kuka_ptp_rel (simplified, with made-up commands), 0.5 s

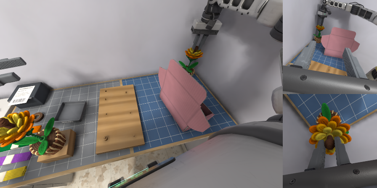R joints 103 58 -107 53 -80 88 -158, 506 -514 1011, 2 1 -100, 47 88 1, 20. L joints 34 57 -24 97 -32 71 -72, 428 184 1130, 1 -100 -2, -100 -1 0, 56. Torso joints 434. Base. Head -22 52. Camera 108 -27 1300, 57 -24 -78, -38 -92 0

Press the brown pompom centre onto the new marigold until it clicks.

R: PTP_REL {A1 2.09, A2 0.40, A3 0.38, A4 1.00, A5 -0.66, A6 2.08, A7 0.67}
R: GRIP(0.0)
L: PTP_REL {A1 -0.43, A2 0.33, A3 0.35, A4 0.25, A5 0.32, A6 0.03, A7 -0.23}
